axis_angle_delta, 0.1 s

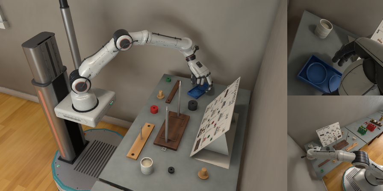R 707 409 48, 0 -1 -100, 91 -41 0, 94, tips 22 9 177, 34 124 178, 9 124 178, -14 57 94, -30 56 85. Base. Camera 914 -966 1055, -32 71 -62, 92 38 -4

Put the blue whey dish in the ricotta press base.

position: 0.0 0.0 -1.9; rotation: 0.99 0.11 -0.09 0.4; gripper: 8.8; thumb: 0.0 0.4 0.0; index: 0.0 -0.4 0.0; middle: 0.0 -0.4 0.0; ring: 0.0 0.0 0.0; little: 0.0 0.0 0.0
base: 0.0 0.0 0.0
